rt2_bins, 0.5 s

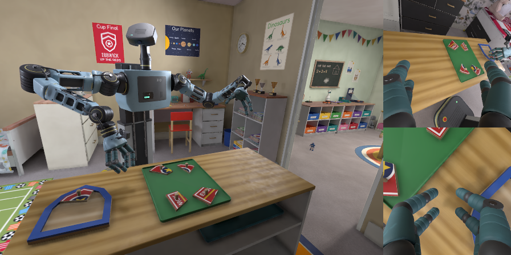R 394 -338 877, 42 14 -90, 33 -94 1, 27, tips 19 -21 131, 19 21 131, -19 22 131, -19 -21 131. L 532 266 1072, 37 -76 -53, -65 -62 44, 112, tips 19 66 131, 19 -66 131, -19 -66 131, -19 66 131. Base. Camera 1009 -627 1241, -65 70 -30, 73 68 3

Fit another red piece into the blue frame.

0 145 215 116 128 130 100 195 128 128 128 128 128 128 128 128 128 128 128 128 128 128 128 128 128 128 0 128 128 128 128 128 128 128 128 128 128 128 128 128 128 128
